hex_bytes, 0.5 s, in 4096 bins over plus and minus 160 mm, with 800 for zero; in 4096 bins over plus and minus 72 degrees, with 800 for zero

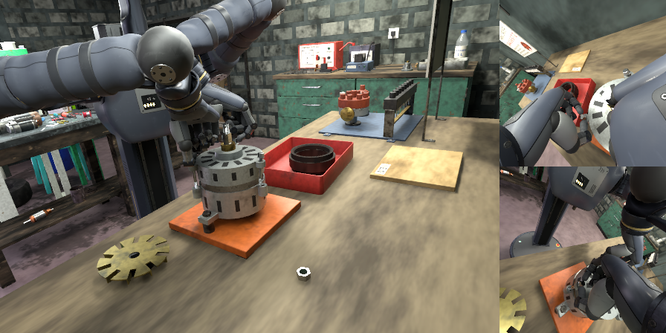R -123 202 543, 0 100 1, 3 -1 100, 4, tips 18 33 107, 18 61 108, 6 43 74, -10 40 66, -21 39 59. L -53 203 650, 0 100 1, -98 0 -22, 5, tips 17 -32 107, 18 -62 108, 7 -44 75, -10 -41 66, -21 -39 59. Camera 345, -3 37 93, 100 9 0

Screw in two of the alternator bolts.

8047F18018007FFB02FFF80784E7CF80B7977C88007FF7DE8018017EE8007FF7EC80B7EF7FB807804AFCFFF8077CD7DE80C8537D58018027EF8008007EC800800800
